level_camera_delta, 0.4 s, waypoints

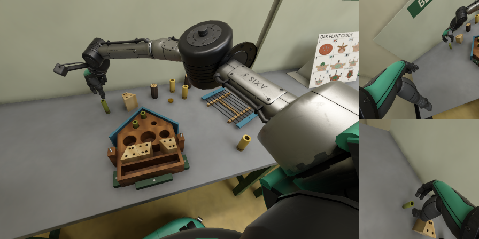R -315 384 481, 0 100 -1, -72 1 70, 33, tips 15 23 125, 24 71 125, 6 71 125, -10 40 66, -22 39 60. L -464 107 89, 0 100 0, 32 0 -95, 96, tips 15 12 123, 21 -106 124, 4 -106 125, -13 -107 122, -28 -104 102. Base. Head -28 43. Camera 504, 3 74 67, 100 -5 0

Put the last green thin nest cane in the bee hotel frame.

R498516503501500501499t500500500l500500500 L501500500 B500500500
